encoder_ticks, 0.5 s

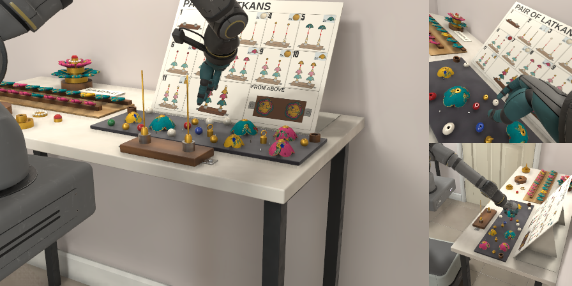R joints 42 50 31 80 17 32 -39, 605 -85 80, -5 31 -95, 99 14 -1, 17, tips 13 19 104, 13 59 105, 6 37 62. Torso joints 464. Camera -422 -512 344, 88 35 -31, 36 -93 0
2521,2612,2405,2956,2242,2412,1601,17,13,19,104,13,59,105,6,37,62,464

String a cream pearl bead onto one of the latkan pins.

2427,2813,2362,2632,2191,2553,1591,17,13,19,104,12,60,105,6,37,62,464
